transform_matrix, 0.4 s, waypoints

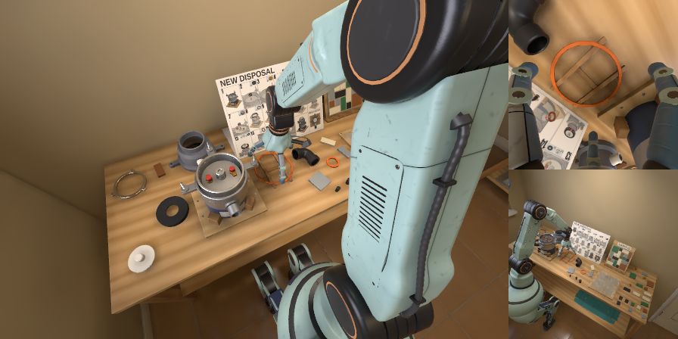R 386 -58 78, -1 1 -100, -32 95 1, 142, tips 0 -90 142, 77 44 142, -77 44 142. Base. Camera 43 180 637, 50 -23 -83, -42 -91 0
matrix: -0.947 -0.320 -0.006 0.386 -0.320 0.947 0.007 -0.058 0.003 0.008 -1.000 0.078; gripper: 0.142; thumb: 0.000 -0.090 0.142; index: 0.077 0.044 0.142; middle: -0.077 0.044 0.142
base: 0.000 0.000 0.000

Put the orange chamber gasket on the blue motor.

matrix: -0.926 -0.377 0.003 0.393 -0.377 0.926 0.002 -0.067 -0.003 0.001 -1.000 0.061; thumb: 0.000 -0.089 0.142; middle: -0.078 0.045 0.142
